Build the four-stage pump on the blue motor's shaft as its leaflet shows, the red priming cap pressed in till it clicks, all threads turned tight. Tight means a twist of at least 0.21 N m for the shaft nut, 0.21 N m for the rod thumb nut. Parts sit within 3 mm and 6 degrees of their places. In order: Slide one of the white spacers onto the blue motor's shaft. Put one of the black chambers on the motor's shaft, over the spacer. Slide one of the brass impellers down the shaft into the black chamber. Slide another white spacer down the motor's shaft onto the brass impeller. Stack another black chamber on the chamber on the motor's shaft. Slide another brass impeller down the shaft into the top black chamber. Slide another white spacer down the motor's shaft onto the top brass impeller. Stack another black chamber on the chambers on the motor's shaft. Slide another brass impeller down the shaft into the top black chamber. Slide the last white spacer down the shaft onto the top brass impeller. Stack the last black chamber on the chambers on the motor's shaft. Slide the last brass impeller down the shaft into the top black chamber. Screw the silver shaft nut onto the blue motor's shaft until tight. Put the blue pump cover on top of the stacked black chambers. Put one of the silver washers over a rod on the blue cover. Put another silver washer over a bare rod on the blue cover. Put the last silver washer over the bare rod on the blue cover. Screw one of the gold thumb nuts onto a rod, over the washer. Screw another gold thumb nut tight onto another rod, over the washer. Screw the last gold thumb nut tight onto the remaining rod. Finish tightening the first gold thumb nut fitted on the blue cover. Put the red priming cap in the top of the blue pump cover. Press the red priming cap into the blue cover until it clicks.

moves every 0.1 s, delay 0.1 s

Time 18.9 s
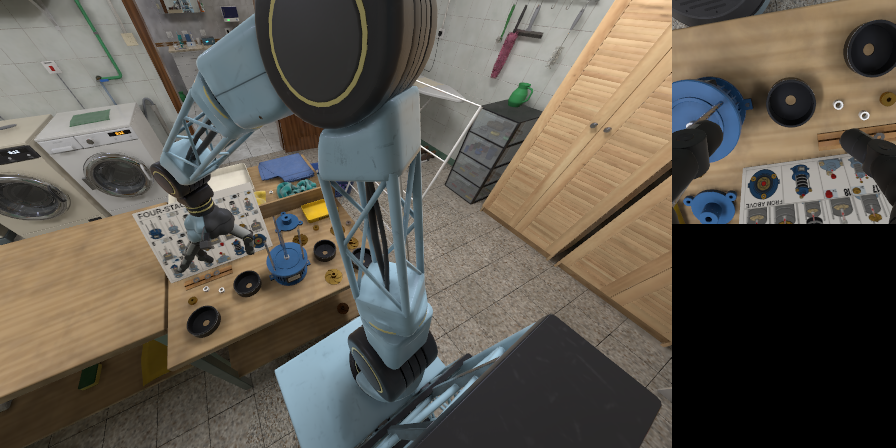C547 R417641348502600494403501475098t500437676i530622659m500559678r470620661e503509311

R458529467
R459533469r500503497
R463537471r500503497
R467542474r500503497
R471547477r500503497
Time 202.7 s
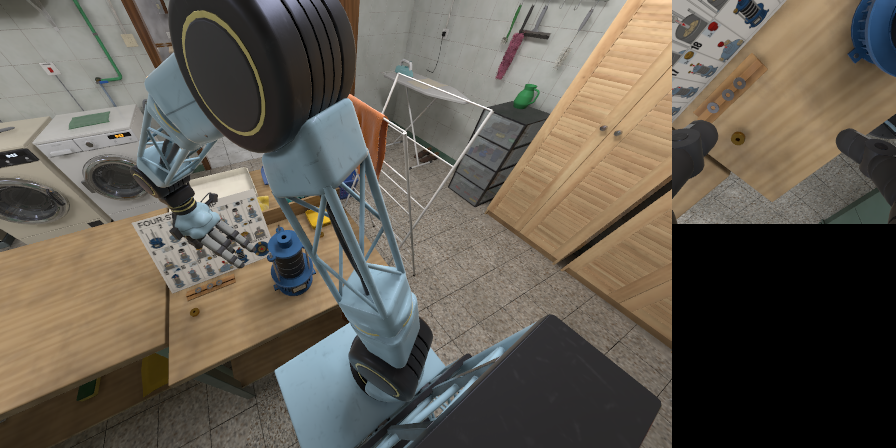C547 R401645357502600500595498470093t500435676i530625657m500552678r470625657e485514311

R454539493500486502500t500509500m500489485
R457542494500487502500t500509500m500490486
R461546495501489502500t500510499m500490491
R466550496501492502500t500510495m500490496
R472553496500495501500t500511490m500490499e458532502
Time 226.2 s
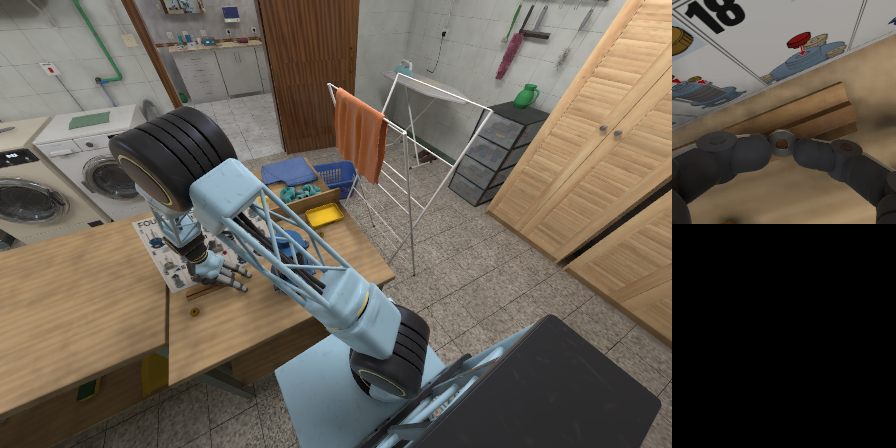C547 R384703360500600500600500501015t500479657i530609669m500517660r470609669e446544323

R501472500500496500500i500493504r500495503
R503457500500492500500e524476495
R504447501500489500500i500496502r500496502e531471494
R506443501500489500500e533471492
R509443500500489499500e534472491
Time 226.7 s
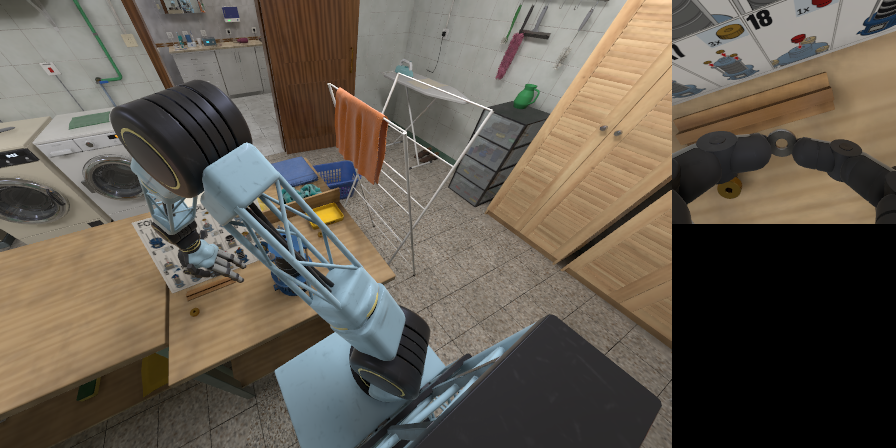C547 R385685360499600500599500513015t500478657i530601673m500516660r470602673e454535320

R512443500499489499500e535473490
R516444501499488499500e536474490
R519445502499488500500
R524448501500488500500
R528450502500489500500
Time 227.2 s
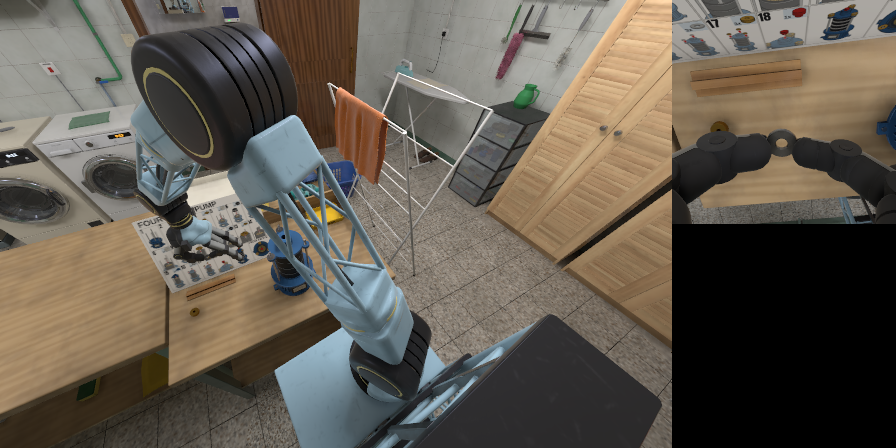C547 R394654360499600501594501534015t500478657i530600674m500516660r470601674e477518314

R533453502499488499500
R538456502499488499500
R543462502499488499500
R548467502499489499500
R551473503499489499500
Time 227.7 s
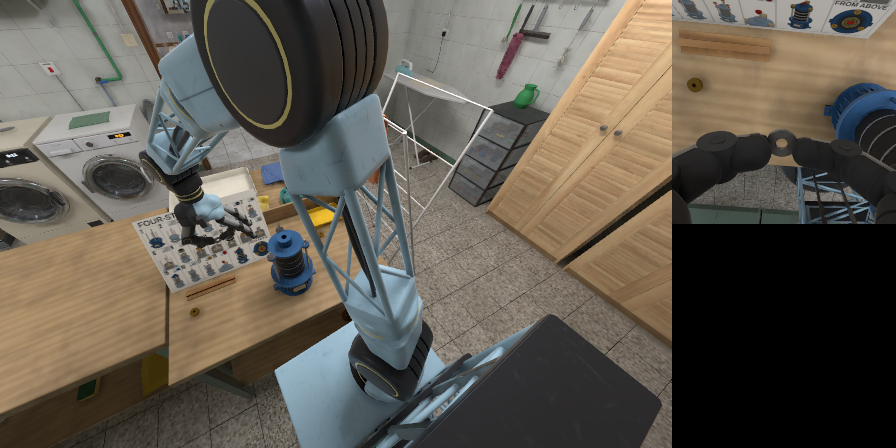C547 R413634361499600500585501553015t500478657i530600674m500516660r470601674e498509305

R553478504500489499500
R555483503500490499500
R557488503499493499500
R558494503499496499500
R558498503
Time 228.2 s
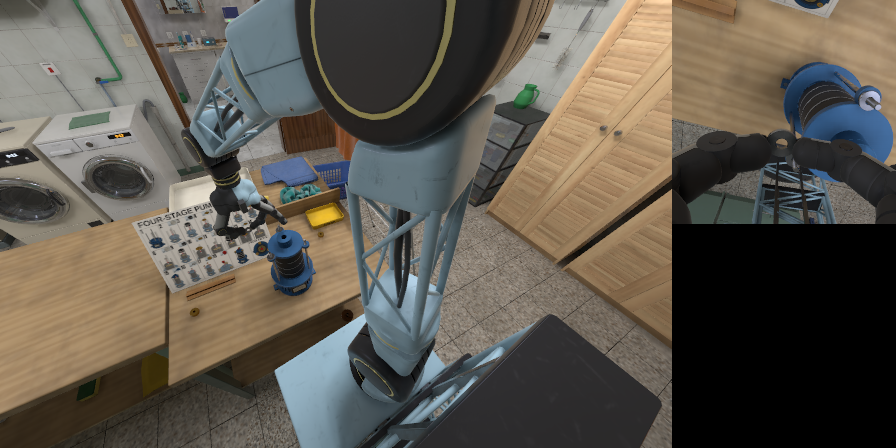C547 R438626363499600500577501564015t500478657i530600674m500516660r470601674e514504296

R558502503
R557506503
R554510503
R548512502
R538511502
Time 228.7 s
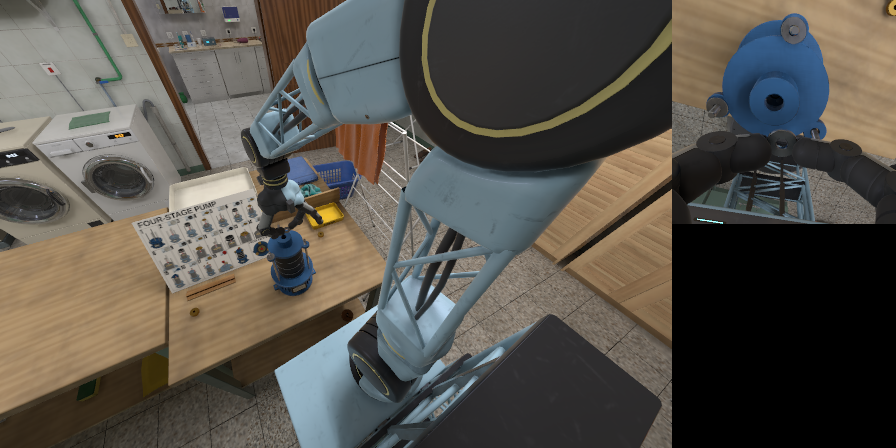C547 R468629364499600500576501565014t500478657i530600674m500516660r470601674e529502285

R525510502
R513507501
R505504500
R502500500
hold
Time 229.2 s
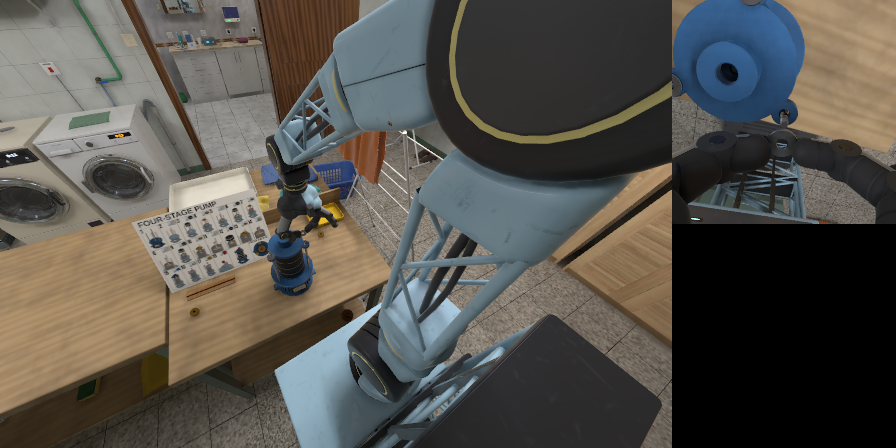C547 R475632365500600500576500564014t500478657i530600674m500516660r470601674e531502284

hold
R500507500
R500514500
R501518500
R501517500
R501514500
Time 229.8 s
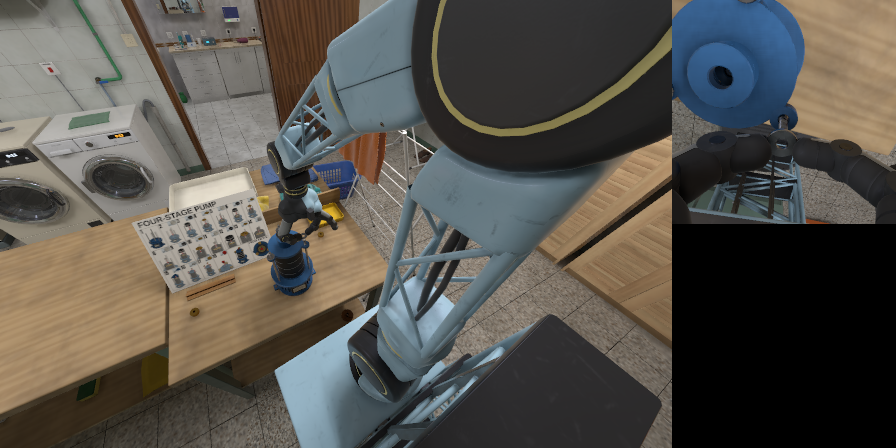C547 R476637365500600500576500565014t500478657i530600674m500516660r470601674e528503286

R500511500
R500510500
R500512500t500502499m500497499
R500512500t500501500m500499500
R500510500t500499500m500501500
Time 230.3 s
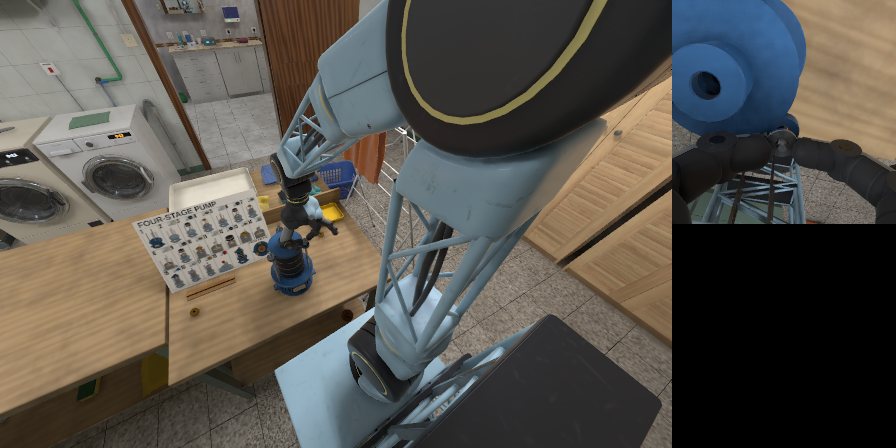C547 R475644365500600500576500565015t500478657i530600674m500516660r470601674e525503290

hold
R500502500t500498500m500502500
Rt500497500i500508496m500504500r500508496
Rt500496500i500515491m500506500r500515490
Ri500515490r500515490
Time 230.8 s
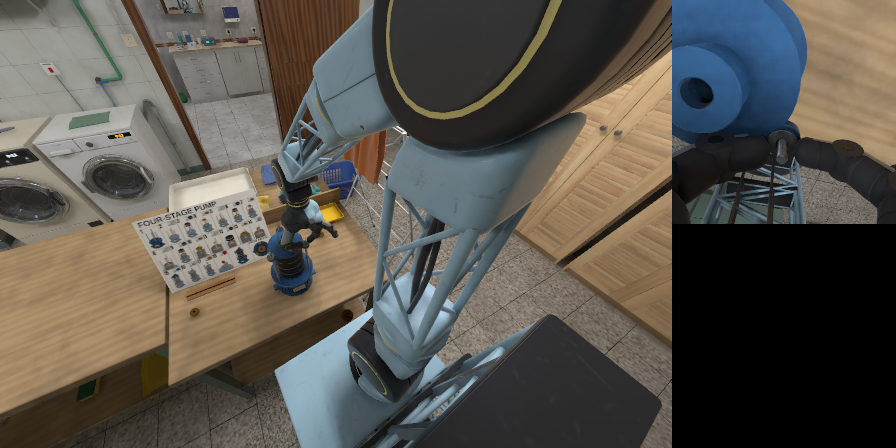C547 R476646365500600500576500564018t500477657i530601673m500518660r470602673e525503291

Ri500511493m500503500r500510493
R500496500t500499500i500506496r500505496
R500490500i500505496r500505497
R500481500t500501500i500504496r500506496
R501473500i500503497r500506496
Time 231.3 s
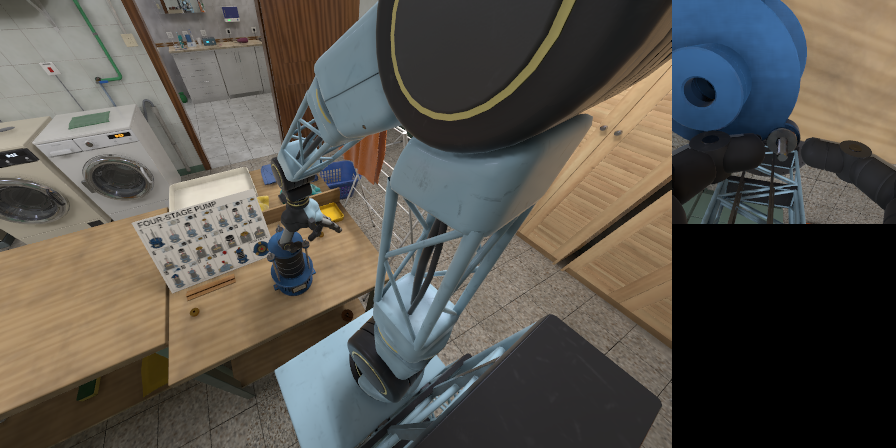C547 R476644365500600500576500564026t500474657i530617663m500523660r470618663e526503290

R501470500i500504497r500503497
R500474500r500502498
R500484500r500502498
R500493501i500505496
Ri500505495
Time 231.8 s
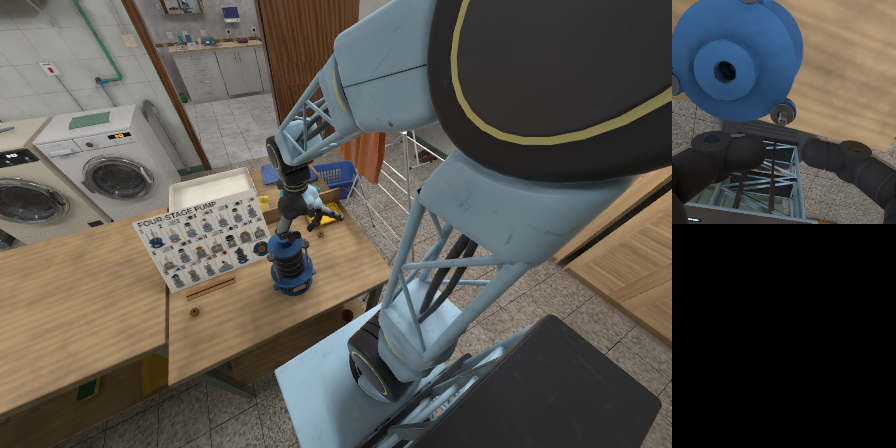C547 R476632365500600500576500564025t500475657i530619662m500523660r470624658e531502283

R500500500
Ri500505496
Rt500499501m500501501
Rt500492508i500501499m500508507r500496503
Rt500473519i500488508m500529518r500485511
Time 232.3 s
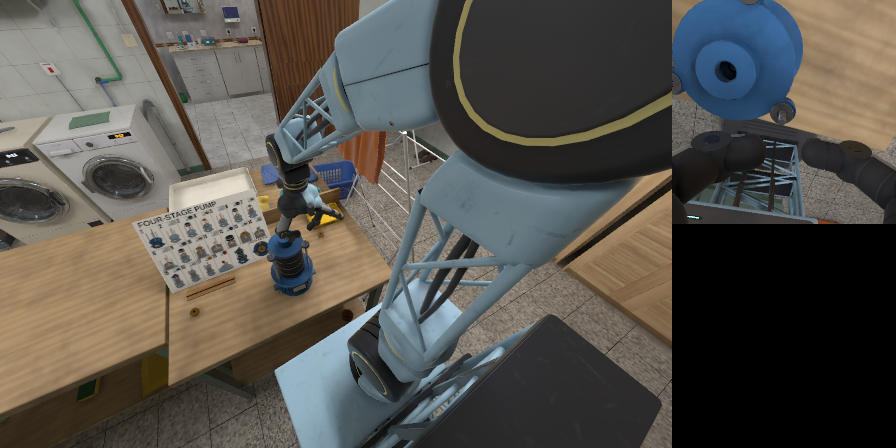C547 R476631365500600500576500564025t500475657i530622660m500523660r470624657e531502283

Rt500449520i500481513m500552519r500474517
Rt500443511i500478513m500557510r500472517
Rt500459502i500486507r500479511
Rt500478498i500495502
Rt500488497m500507498
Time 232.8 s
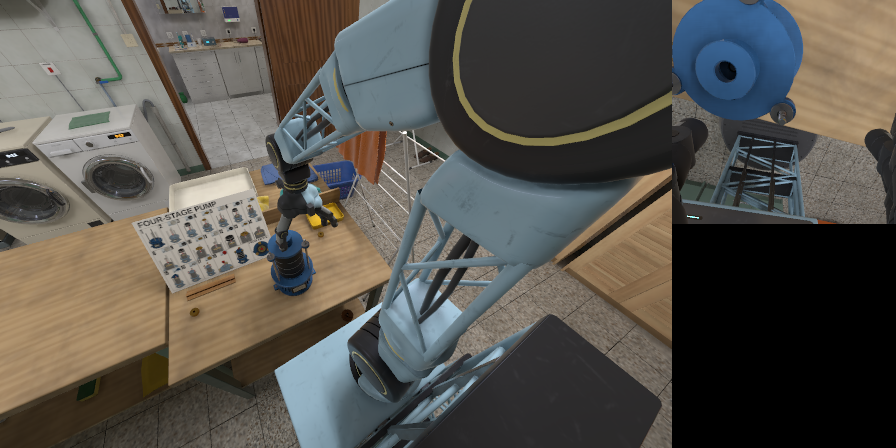C547 R476631365500600500576500564148t500416678i530591680m500586679r470593677e531502283

Rt500494498m500503499
R500499500500499500500t500499499i500500498m500499500r500497501
R499494502500496500500t500505500i500496498m500495500r500494501
R498488505500492501500t500508500i500492498m500491500r500491501
R494484513500487501500t500510500i500492498m500490500r500489500
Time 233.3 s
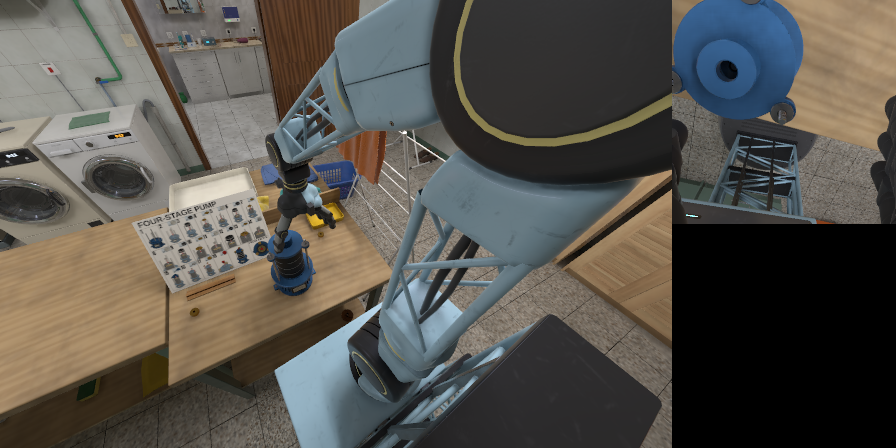C547 R476631365500600500575500566152t500410676i530587681m500588679r470588678e532502283

R490484522500483500500t500510499i500493498m500490499r500490499
R486490530500481500500t500508499i500492499m500490500r500490499
R484496534500480500500t500507499i500491499m500489499r500490499
R485501534500480500500t500506500i500490500m500489500r500490500
R485504534500480501500t500506500i500489500m500489500r500489500
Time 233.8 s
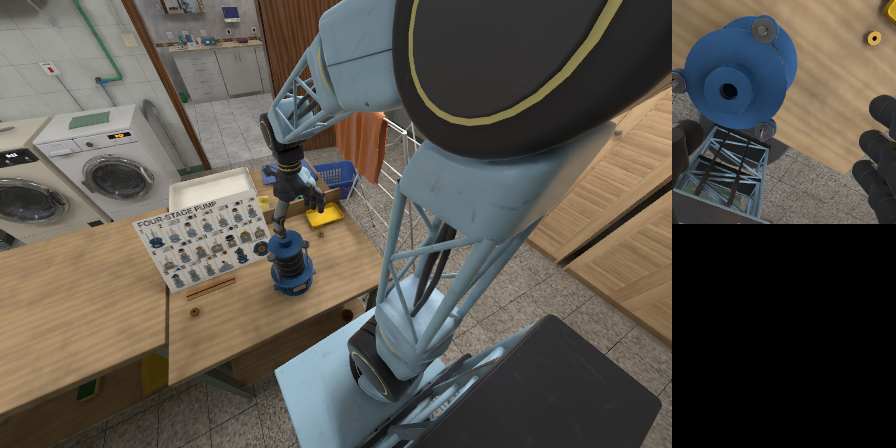C547 R470625376500600500553500585124t500424676i530573678m500571678r470571678e526503290

R485507534500480501500t500507500i500489500m500489500r500489500
R485508534501480501500t500508500i500489500m500488500r500488500
R485510533501480501500t500509500i500489500m500488500r500489500
R485511532501480501500t500509500i500488500m500488500r500488500
R486511532501480501500t500509500i500488500m500488500r500488500
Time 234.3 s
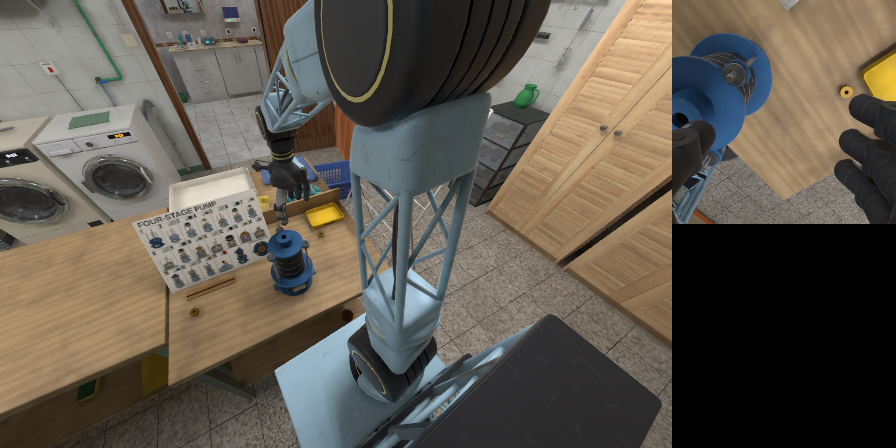C547 R463628393499600500520501598098t500433676i530557678m500554678r470555678e514505304

R486512533501480501500t500510500i500488500m500488500r500488500
R485513532500479501500t500510500i500488500m500488500r500488500
R485514532500479501500t500510500i500488500m500488500r500488500
R486514532500480501500t500510500i500488500m500495500r500495500
R486514531501480501500t500511500i500495500m500495500r500495500
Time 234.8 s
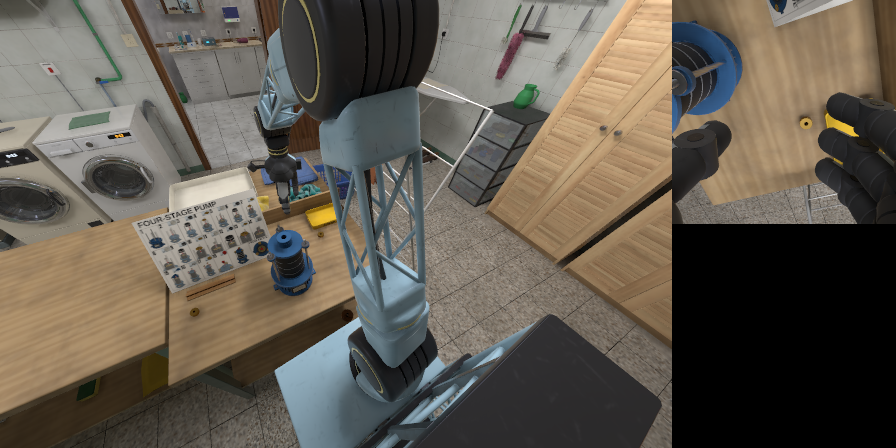C547 R455634409498600499484501599067t500446676i530540678m500537678r470538678e505511320

R486515531501480501500t500512500i500495500r500496500
R486516531501480501500t500512500i500498500
R486516531500480501500t500504500i500499500r500499500
R486517530500480501500t500503499i500497500m500497500r500497500
R486518530500480501500t500502499i500499500m500499500r500499500
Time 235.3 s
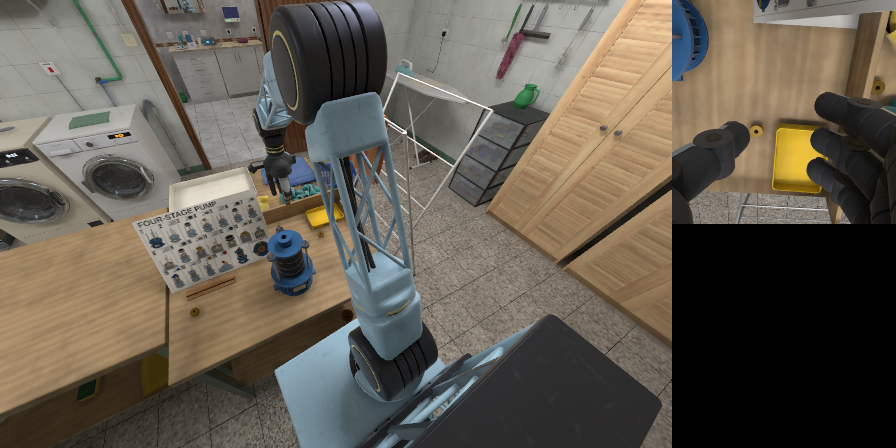C547 R447642427498600498448501585048t500460676i530532678m500532678r470532678e497521339

R487518530500480501500t500506500
R487518530500480501500t500503500i500499500m500499500
R487519530501480501500t500501500i500501500m500501500r500501500
R486520529501479501500t500502500
R487520529500479501500
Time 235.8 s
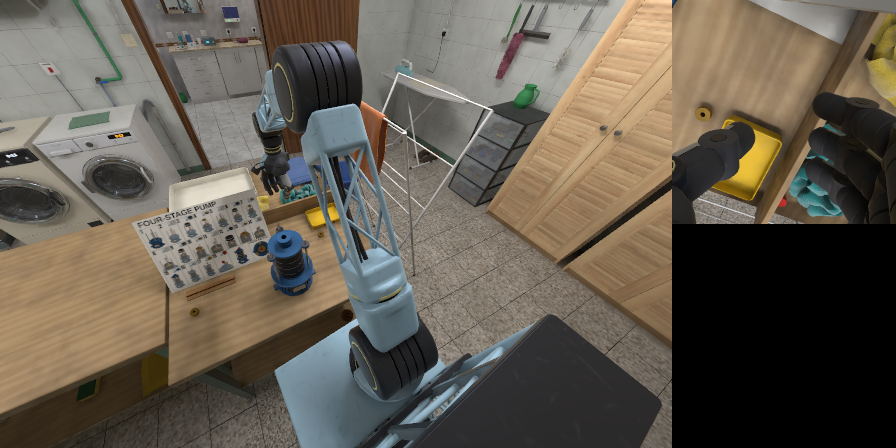C547 R441651440498600496424501565043t500464676i530530678m500530678r470531678e493530352

R487521529500480501500
R488522528500480501500
R487523527500480500500
R488524526500480500500
R488526525500480501500
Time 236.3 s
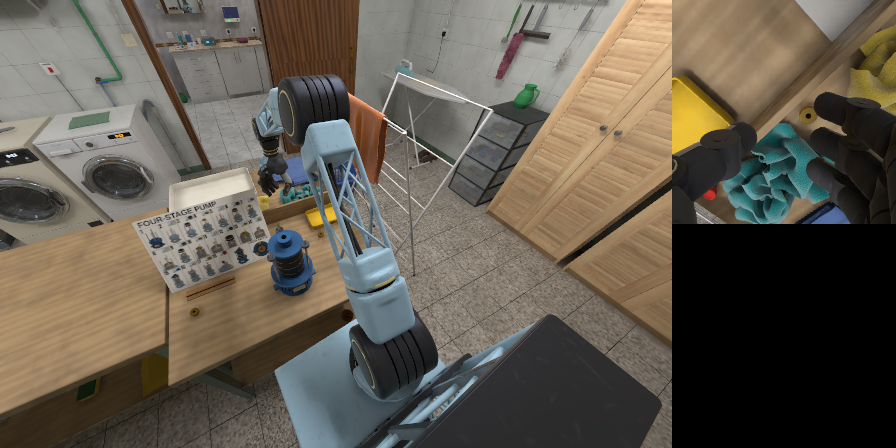C547 R434661454499600495406501533042t500466676i530532678m500531678r470531678e489544368

R490527523501480501500
R491528520501480501500
R492529515500482500500
R496528509500487500500
R498529504500491500500
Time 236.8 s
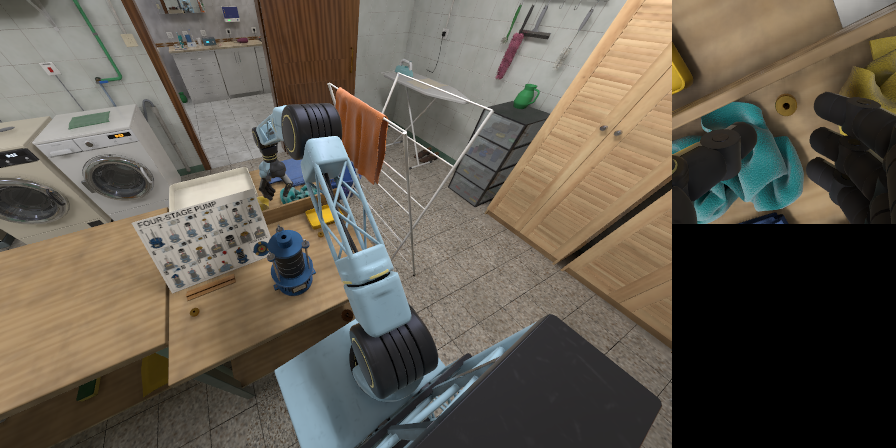C547 R430675465500600494400500500042t500466676i530532678m500531678r470531678e487560379

R500534501
R500538500
R501534500
R500522500501500501500
R500511500
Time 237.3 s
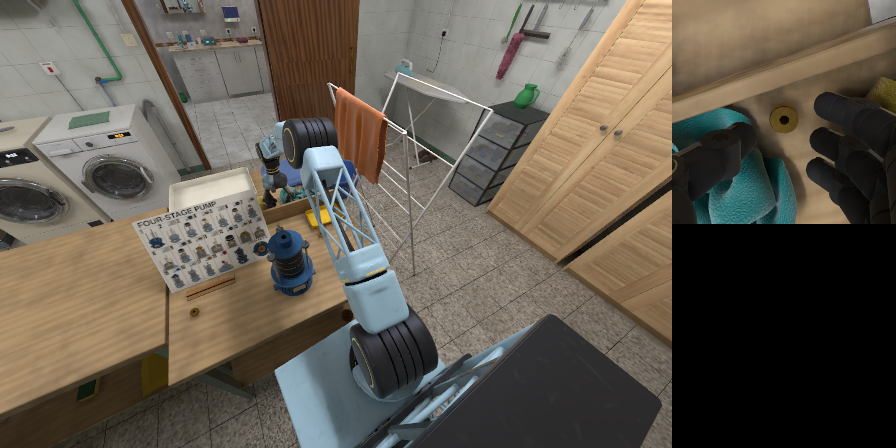C547 R429692466501600494400501492042t500466676i530532678m500531678r470531678e484569384

hold
hold
hold
R500502500500502500500t500502500i500498500m500498500r500499500
R500505500500504500500i500499500m500499500
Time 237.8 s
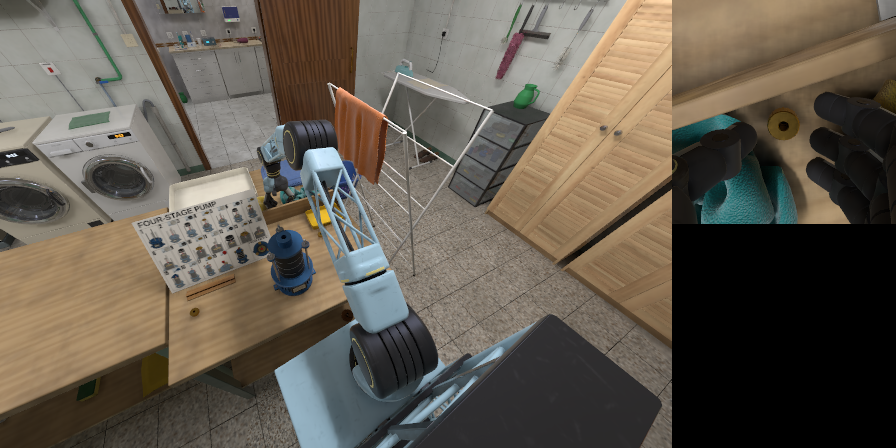C547 R429695466500600495400500492042t500466676i530532678m500531678r470531678e484570385

R500507500499505500500t500504499i500498500m500498500r500498500
R499508499499505500500t500502500i500498500m500498500r500498500
R499509500500504500500t500502500m500499500r500499500
R499509500500503500500m500499500
R500509500t500501500i500499500r500499500
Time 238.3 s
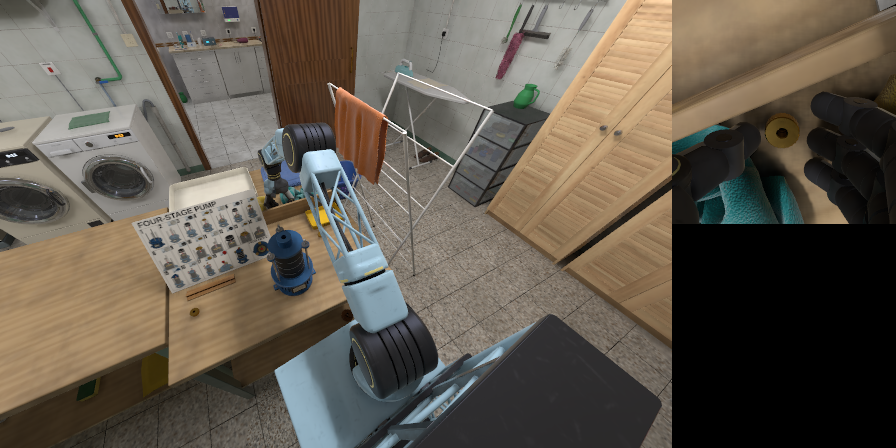C547 R429699466500600494400500499037t500469676i530529678m500529678r470529678e483573386

R500509500
R500506500
hold
hold
R501503500t500503500i500497500m500497500r500498501
R502503500t500506500i500493500m500493500r500495501
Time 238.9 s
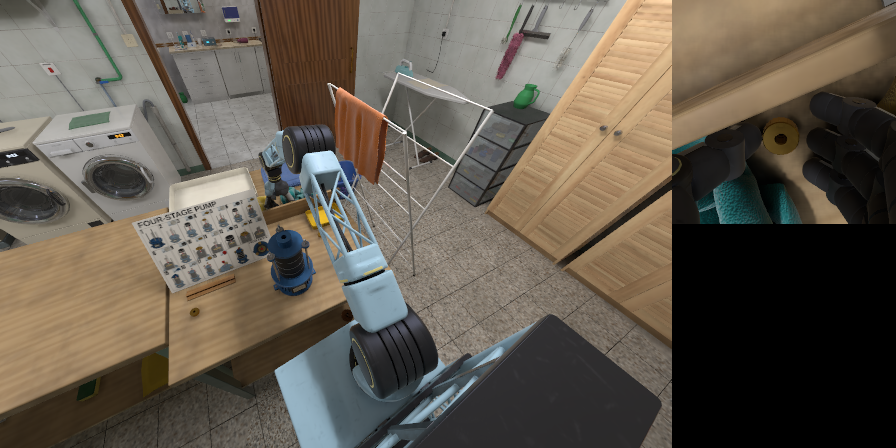C547 R428701466500600494400500500036t500470676i530528678m500529678r470528677e483574386

Rt500510500i500490500m500490500r500491501
Rt500510500i500495500m500490500r500489500
Rt500499500i500495500m500501500r500495500
Ri500496500m500501499r500495500
Rt500504498i500499499m500495498r500501500
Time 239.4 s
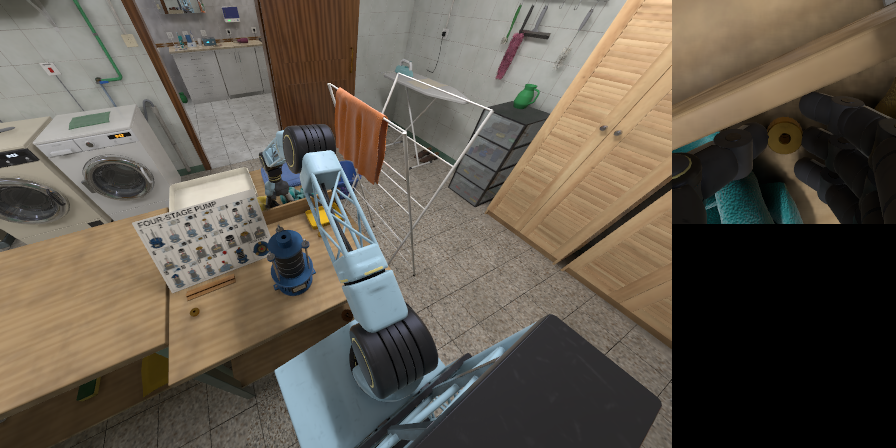C547 R429701467499600495400499500026t500475677i530520678m500524679r470520678e483574386

Rt500509498i500498499m500493499r500499500
Rt500513497i500498499m500491499r500497499
Ri500497499m500492498r500495499
Rm500490497
R501501499t500508497m500490497r500498499
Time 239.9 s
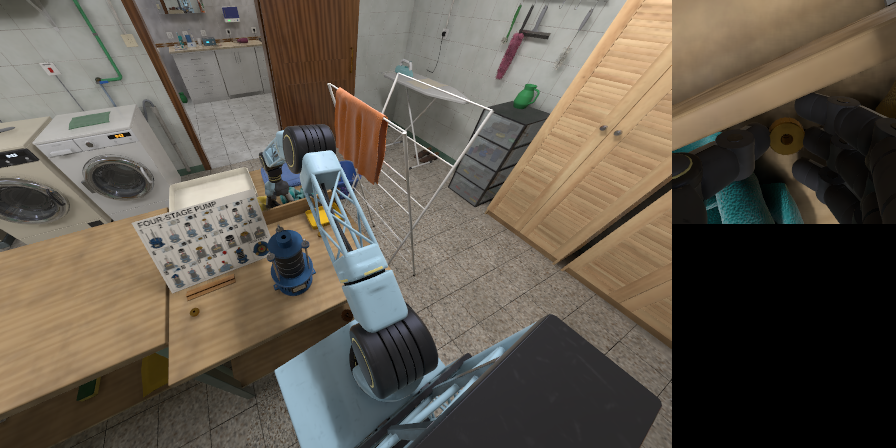C547 R429701467499600494400499500024t500478676i530516677m500525679r470518677e483574386

R500497499
R500492499m500488497
R500486500
R500484500
R500485500
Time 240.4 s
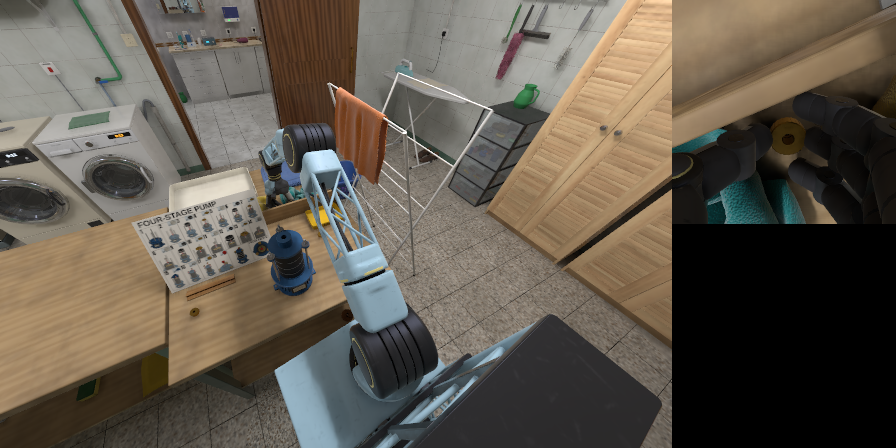C547 R429698466500600494400500500024t500479675i530515676m500526679r470516676e484572386

R500490500
hold
hold
hold
R498502499501498500500
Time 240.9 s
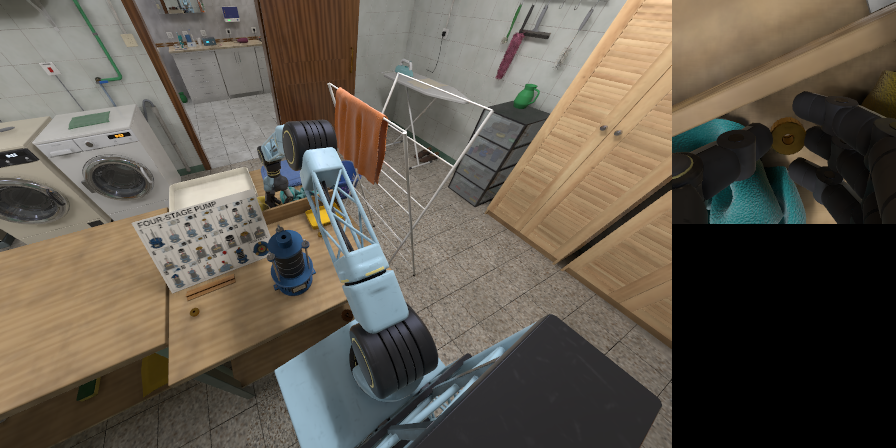C547 R429694466500600494400500500024t500479675i530515676m500526679r470516676e484570385

R497505499501496500500
R496507498501494500500
R496508499502494500500t500506498m500486496
R496508498502494500500
R496508498502494500500t500505498m500490497
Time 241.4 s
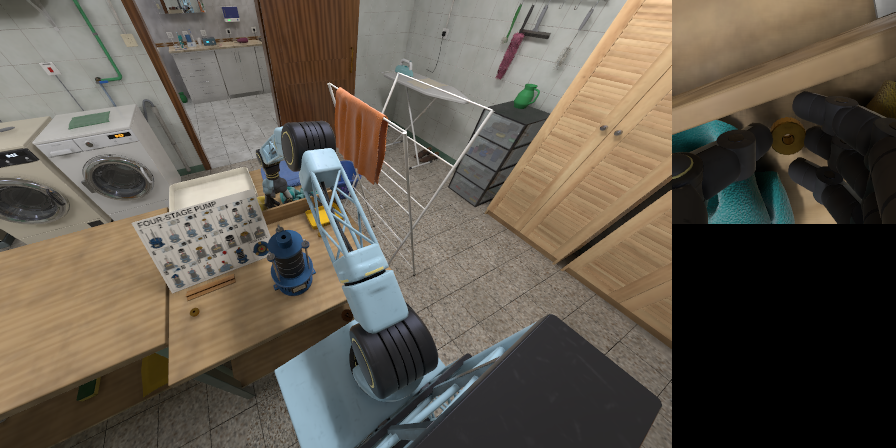C547 R427697466500600496400500492024t500478675i530515676m500526679r470516676e483571385

R497509499t500502499m500497499
R499509500t500501500m500501500
R500506500t500499500i500501500m500501500r500501500
Ri500502500m500501500r500502500
R500502500502500500500t500499500m500501500
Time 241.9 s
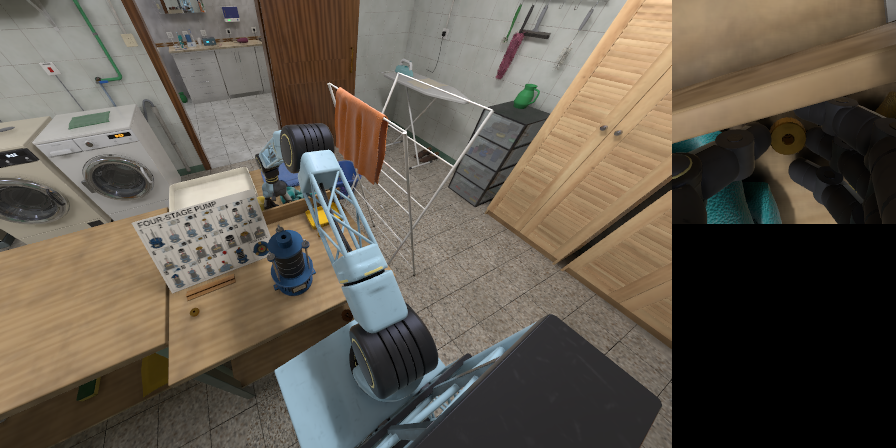C547 R426701465500600497401500488028t500477676i530516676m500528679r470516676e482573385

R499504500503500501500t500497500i500504500m500503500r500504500
Rt500492500i500510501m500507500r500508501
R500503500t500490499i500511501m500508499r500510501
Rt500493500i500509501m500508500r500509502
Rt500495500i500505501m500507500r500506501
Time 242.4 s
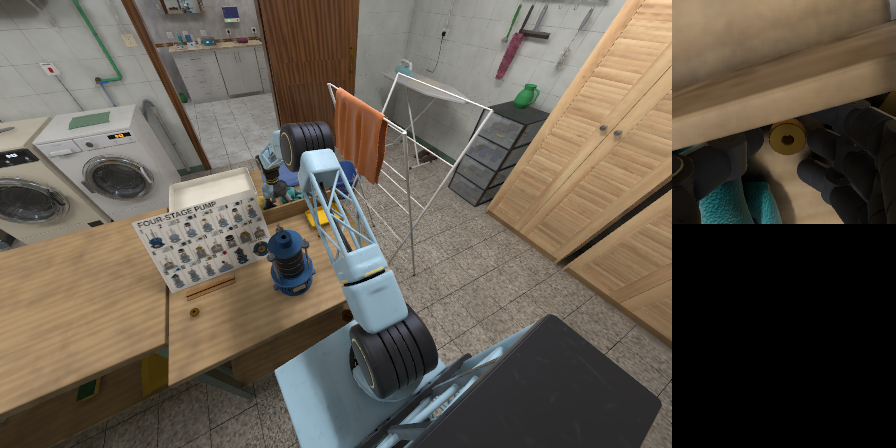C547 R426702466499600500401499488037t500470675i530526677m500530678r470525677e482571384

Rt500497501
Ri500502501r500503501
Rt500500501m500498501
Rt500504500i500498500m500493500r500498500
R499503499t500508500i500495500m500489500r500494500
Rt500511500i500491500m500488500r500490500
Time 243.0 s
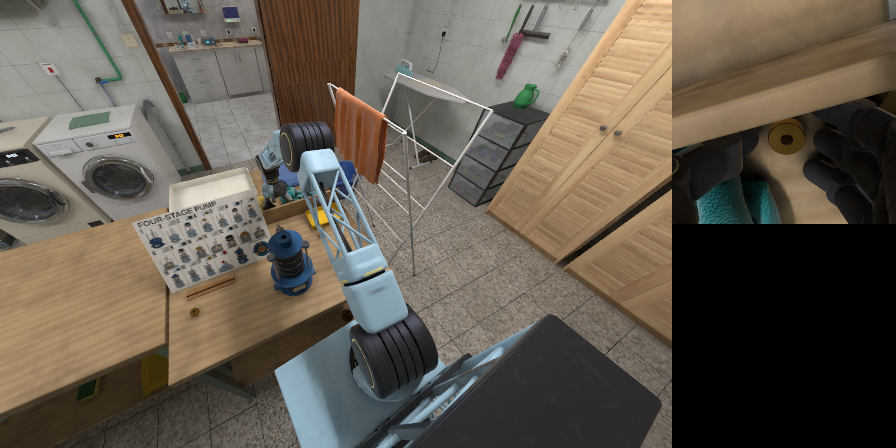C547 R426701466499600500401499488043t500468676i530528678m500534678r470529678e482571385

Rt500512500i500490500m500488500r500490500
Rt500505500i500495500m500501500r500496500
Rt500501500i500499500m500499500
Rt500504498i500500499m500497498r500500499
Rt500507497i500498499m500493498r500498499
